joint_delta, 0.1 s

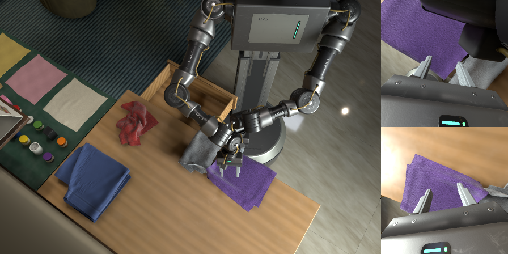R joints 61 25 -86 83 -56 -39 -44, 594 -156 896, 38 8 -92, -4 -99 -10, 61. L joints 53 -15 -80 60 -68 -55 142, 484 -141 891, 34 -9 -94, -9 -99 6, 60. Torso joints 894. Base. Camera 1170 -260 2482, -45 -5 -89, -6 100 -3

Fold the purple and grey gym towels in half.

R501479507476478485538503 L502535483552513497482503 B500500500
